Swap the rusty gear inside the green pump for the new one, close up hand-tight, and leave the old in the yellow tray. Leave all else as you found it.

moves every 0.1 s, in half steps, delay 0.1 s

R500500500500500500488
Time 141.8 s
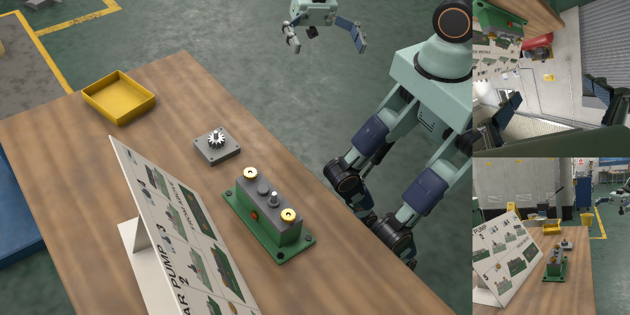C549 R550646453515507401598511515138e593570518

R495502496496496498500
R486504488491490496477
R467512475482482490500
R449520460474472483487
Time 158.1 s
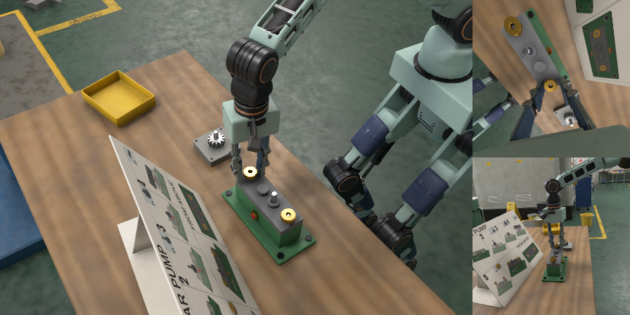C549 R506687402500600500401500489038e565589463

R500500500498614501500
R499498498499612503500
R500498500501614502500
R502500499500614500500
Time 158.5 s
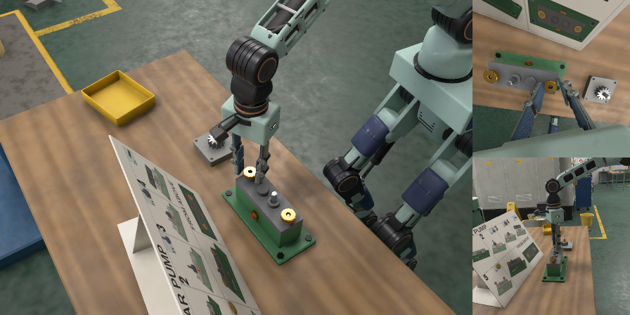C549 R506686402500600500428500569038e569587458

R500500500498614501500
R500498500498616501500
R500500500498614501500
R500500500498614501500
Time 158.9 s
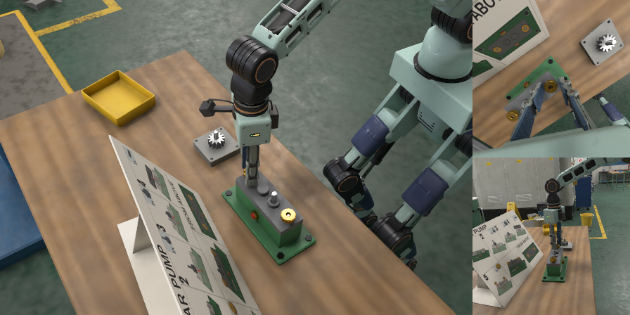C549 R506686402500600500507500600038e572585453

R500500500500614500500e512498481
R500500500500614500500
R500500500500614500500
R502500499500614500500
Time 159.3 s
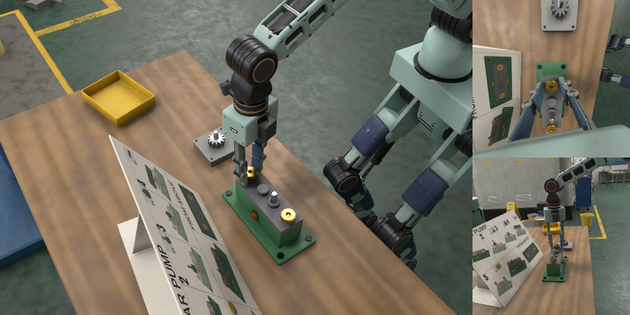C549 R506687403500600500581500559038e575585449

R502500499501612502500
R500500500501614502500
R500500500498612501462
R500500500498574501500
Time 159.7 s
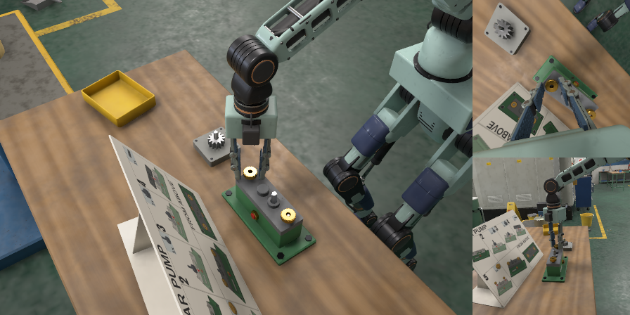C549 R506687402500600500597500476038e579585443

R500500500500528500500
hold
R498500501500500500500
hold
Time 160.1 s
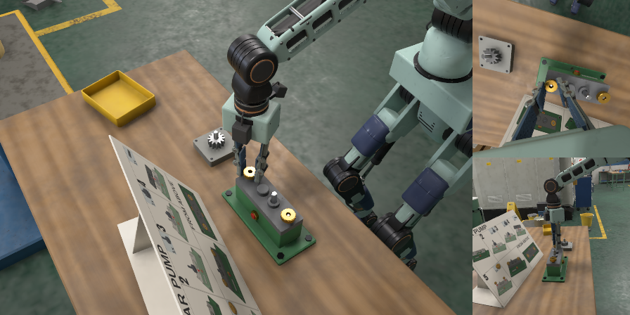C549 R506687402500600500589500455028e579585443

hold
hold
R498500501500452500500
R498500501500402500500
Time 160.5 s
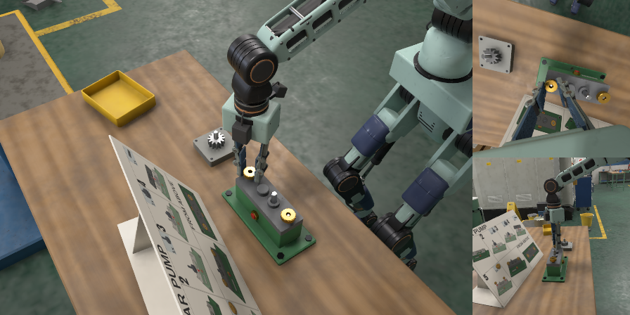C549 R506687402500600500595500468028e579585443

R498500501500386500500e481498527
R498500501501386502500
R497500502503386501500
R497500502502384499500
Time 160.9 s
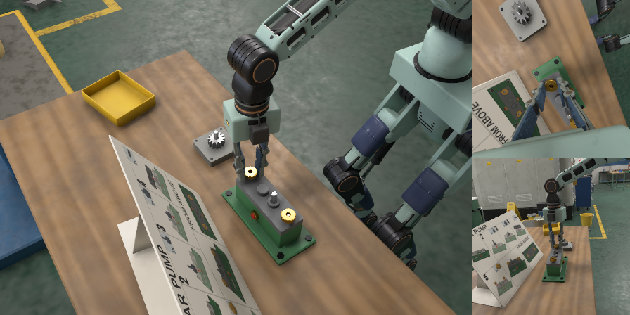C549 R507687402500600500586500551028e576585448

R497500502500384500500
R497500502502386499500
R497502502502386499500
R497502502502386499500e480508528
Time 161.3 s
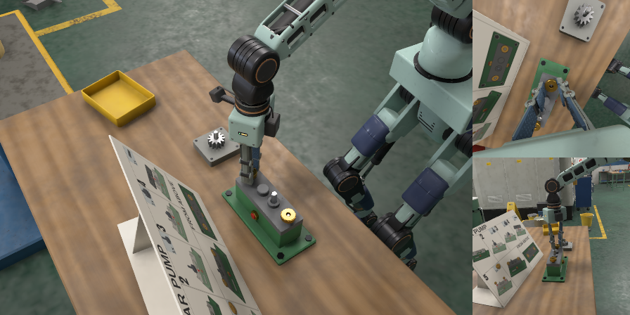C549 R507686402500600500515500599028e573585453

R497502502502386499500
R497502502502386499500
R497502502502384499500
R497502502502384499500
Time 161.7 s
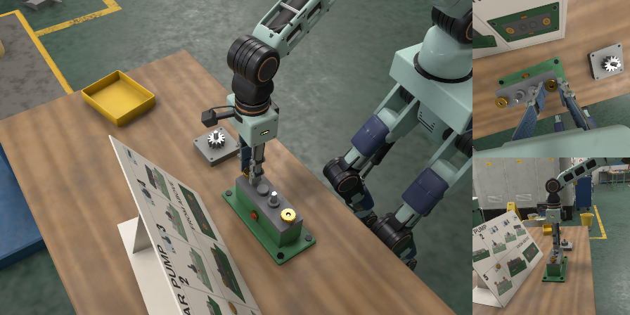C549 R507686402500600499434501575028e569586459

R497502502502386499500
R497502502502384499500
R497504502502384499500
R497504502502384499500
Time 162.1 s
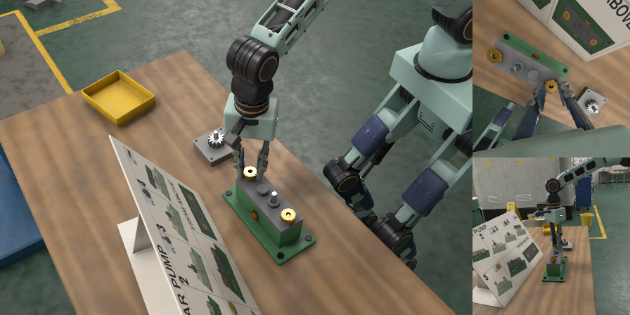C549 R506686402500600500400500498028e565588463

R497504502502384499500e479516524
R497504502502386499500
R497504502502386499500
R498504504502386499500
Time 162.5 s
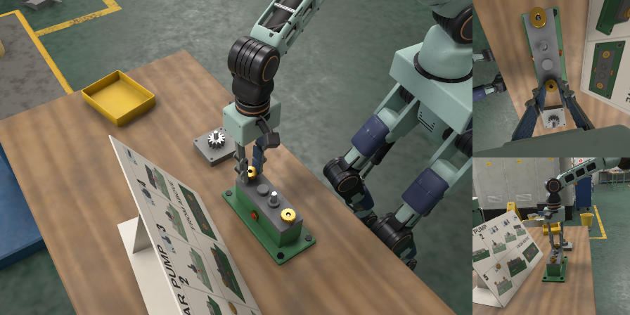C549 R506686402499600500437499422028e562591468

R498504504503384498500
R498506504503392498500
R498504504503434498500
hold
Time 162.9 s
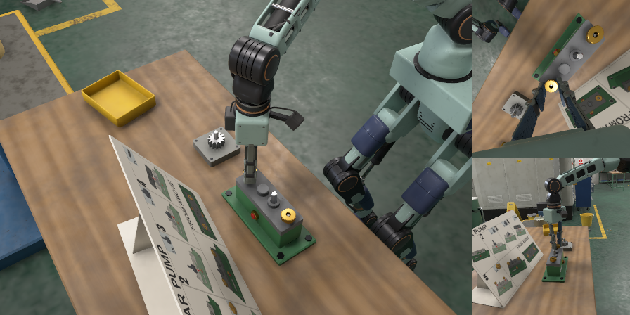C549 R506686402500600499504499400028e559594471

hold
hold
R500500500500500500500
hold
hold
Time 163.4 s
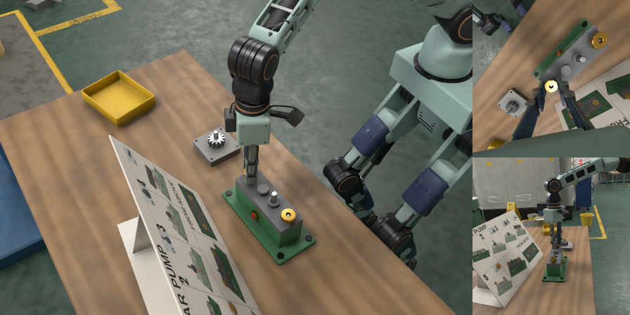C549 R506686402500600499506499400028e559594471

hold
R500500500500500500510
hold
R500500500
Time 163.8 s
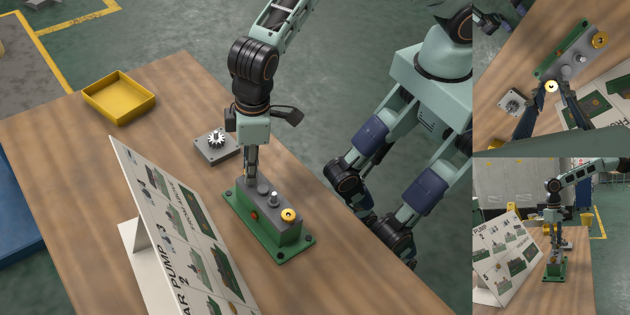C549 R506686402500600499506499400038e559594471

hold
R500502500502518499500
R498504501503564501500
R498504501501600502500
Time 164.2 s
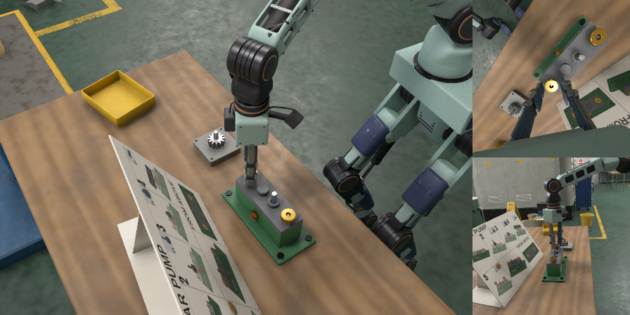C549 R506686402500600500484500401038e560593469

R500500500499612503500
R499498503499614503500
R500498500498614501500
R500500500498614501500
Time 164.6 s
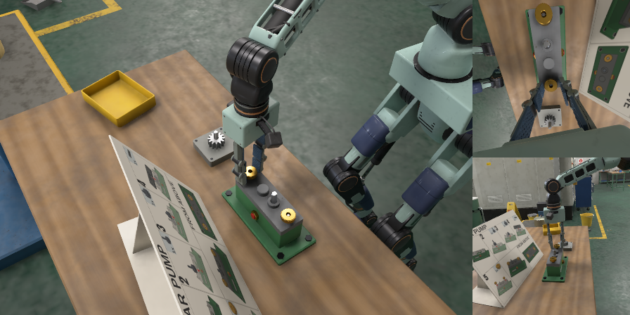C549 R506686402500600500415500448038e563590465

R500500500499616503500
R502498499499612503500e514490485
R500498500498614501500
R498500501498614501500
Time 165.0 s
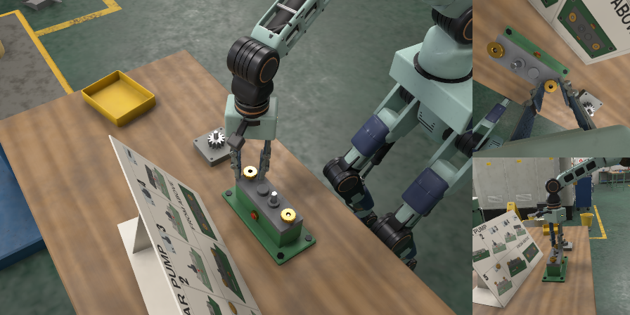C549 R506686403500600500405500532038e567588461

R499500498498614501500
R502500499500616500500
R500498500500614500500
R500498500499614503500
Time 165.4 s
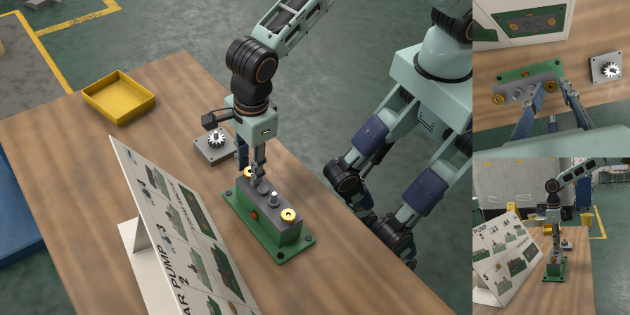C549 R506686402500600500464500593038e570586456

R500498500499614503500
R500500500498614501500
R500500500500614500500
R502500499500612500500
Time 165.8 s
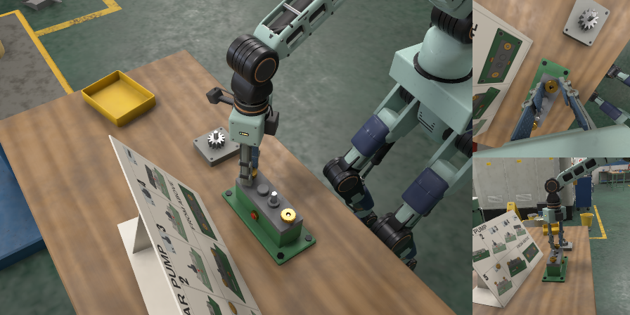C549 R506686403500600500549500587038e574585451

R501500497498612501500
R500500500498612501500
R500500500500614500500
R500500500500614500500e510500482
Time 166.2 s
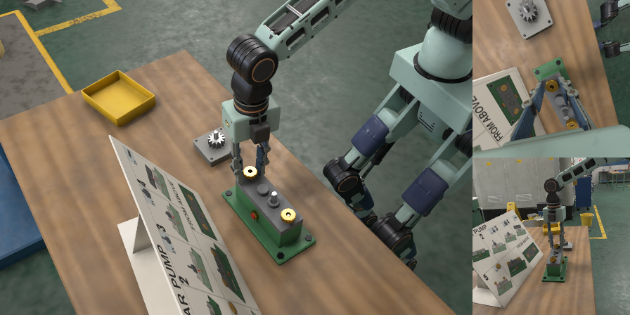C549 R506686403500600500598500519038e577585446

R500500500500614500500
R500500500498598501462
R501500497500550500500
hold
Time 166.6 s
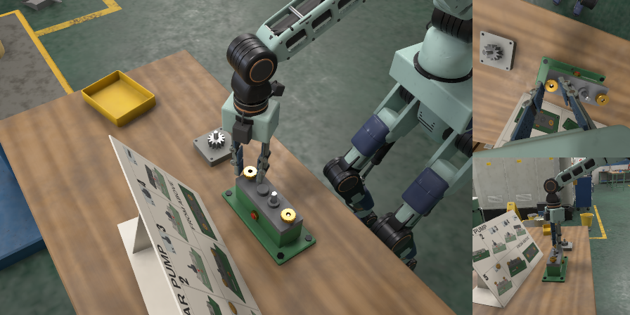C549 R506686402500600500589500455029e579585442

hold
hold
hold
hold
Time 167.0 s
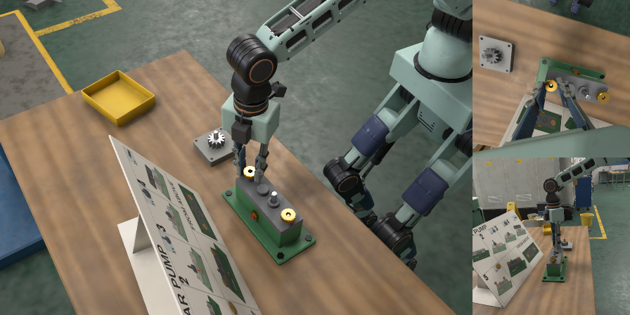C549 R506686402500600500589500455028e579585442

hold
R498500501501452502500
R499500503501404502500
R499500503500388500500
R498500504500384500500
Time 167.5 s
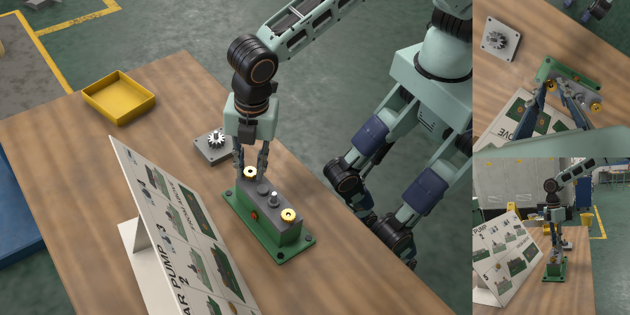C549 R506686402500600500600500500028e578585445

R498502504500384500500
R497502502500386500500
R497502502502386499500
R497502502502386499500
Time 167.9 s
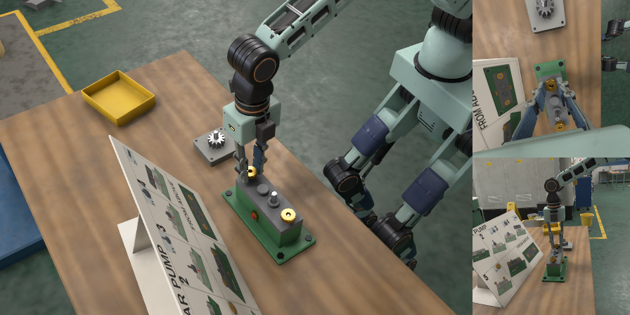C549 R507686402500600500564500577028e575585450

R495502503502386499500e481506527
R495502503502386499500
R495502503502386499500
R495502503500386500500
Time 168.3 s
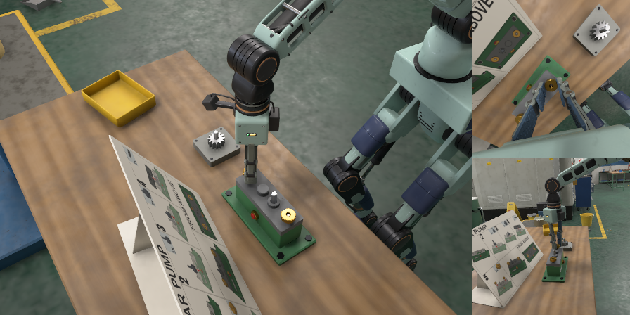C549 R507686402500600500483500599028e571585455

R495504503500384500500
R496504500503386501500
R496504500502386499500
R496504500502386499500e480512526
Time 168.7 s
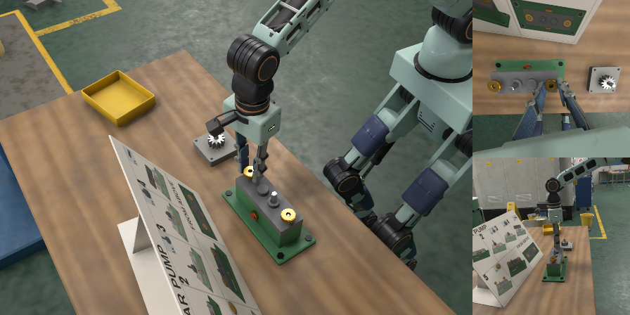C549 R507686402500600500413500550028e568587460

R497504502500386500500
R497504502500386500500
R497504502502386499500
R498504501502384499500
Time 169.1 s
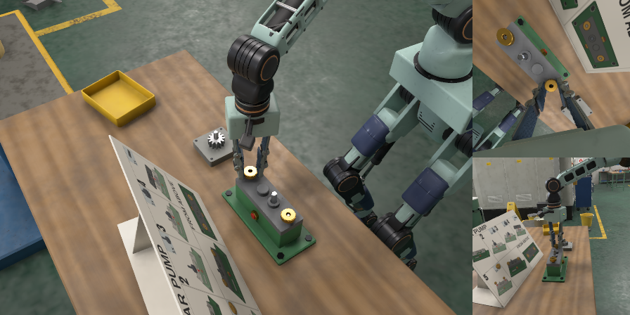C549 R506686402500600500406500466028e564589465

R498506501502384499500
R498506501502384496500
R498506501503384498500
R499506503502396499500e481520518
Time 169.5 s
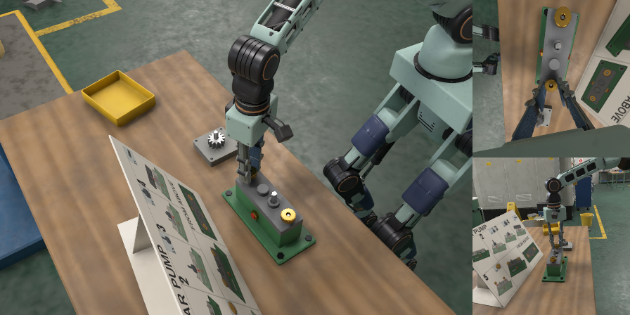C549 R506685402500600500466500406028e561592469

R499506503502436499500
R499506503502476499500
hold
hold
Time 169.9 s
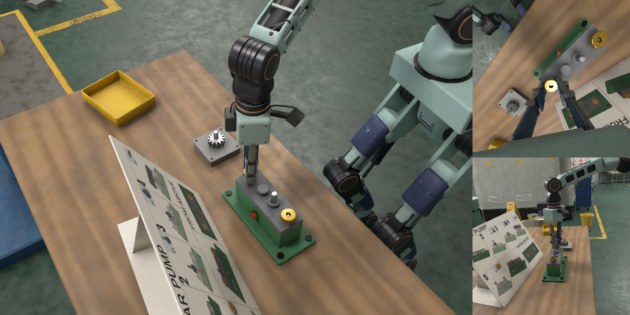C549 R506685402499600499506499400028e559594471

R500500500500500500500
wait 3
R498500501500500500510
hold
hold
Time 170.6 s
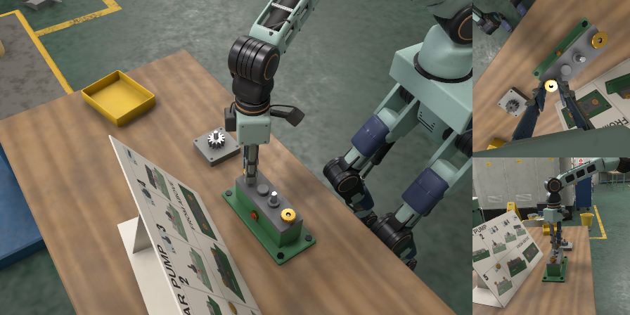C549 R506685402499600499506499400035e559594471

hold
R502502499500504500500
R502502499502540499500
R501504502500586500500
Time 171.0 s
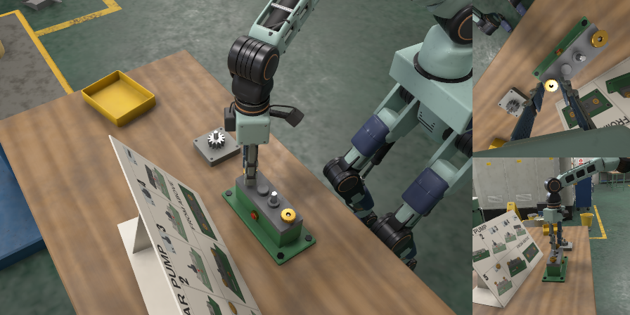C549 R506686402500600500493500400038e560593470

R499502503498610501500
R499500503498612501500
R499500498501614502500
R501500497501616502500
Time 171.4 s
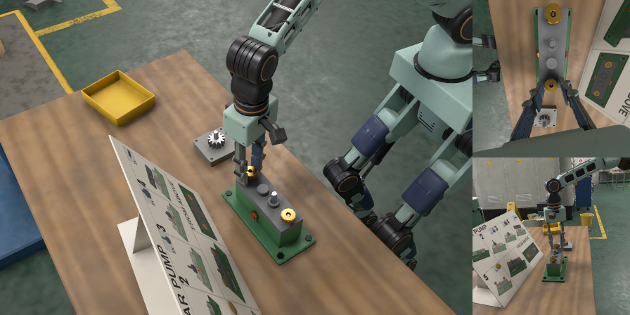C549 R506686403500600500421500439038e563590465

R502498499498614501500
R500498500498614501500
R500500500498614501500e511492484
R500500500499614503500
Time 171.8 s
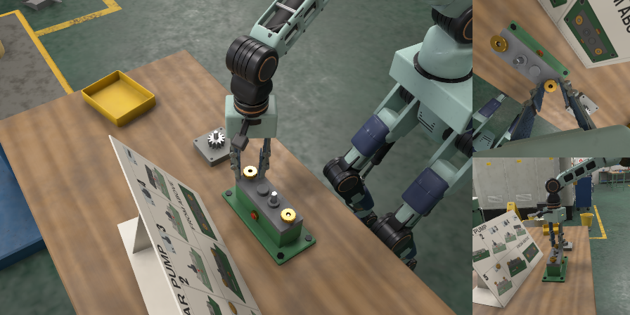C549 R506686402500600500403500522038e567588461

R500498500501612502500
R500498500500614500500
R500500500498614501500
R500500500498614501500
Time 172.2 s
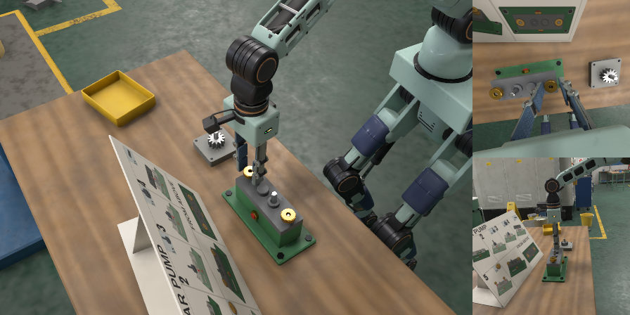C549 R506686402500600500454500589038e570586456

R500498500498614501500
R499500498498614501500
R500500500500614500500
R500500500500614500500
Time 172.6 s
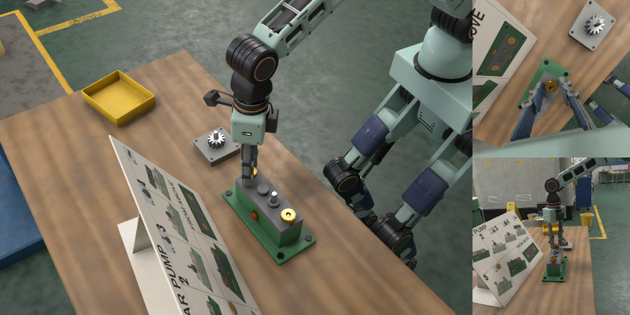C549 R506686402500600500538500593038e574585451

R500500500500616500500
R500500500500614500500e513498483
R500500500501614502500
R500500500501614502500
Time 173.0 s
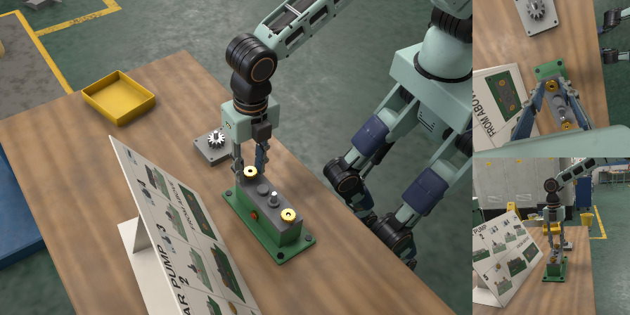C549 R506686403500600500596500530038e577585447

R501500497498614501500
R500500500498612501462
R500500500500574500500
R502500499500528500500
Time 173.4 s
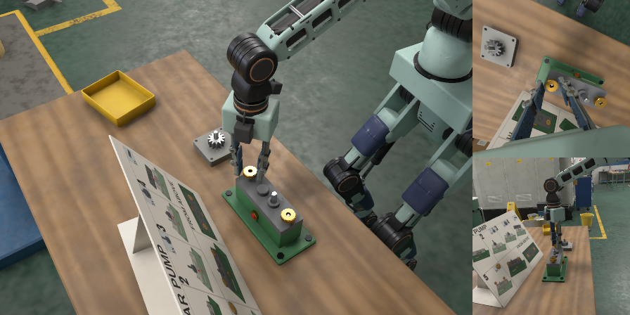C549 R506686402500600500590500457029e580585442

hold
hold
hold
hold
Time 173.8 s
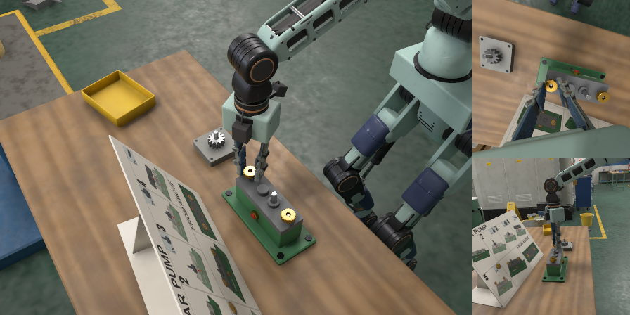C549 R506686402500600500589500455028e580585442

hold
R498500501500452500500
R498500501500404500500
R498500501500386500500
R498498501501384502500
